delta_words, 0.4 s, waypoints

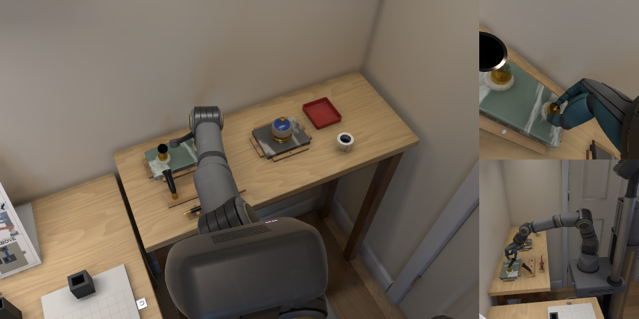R -122 901 735, -1 100 -2, -23 2 97, 9, tips 13 25 104, 13 55 105, 5 37 55. Base. Camera 941, -1 80 60, 100 2 0

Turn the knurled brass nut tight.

R left 1 up 2 tipaway 1 cw 60 tipright 1 close 9t501508497i501489497m500501498 B499500500
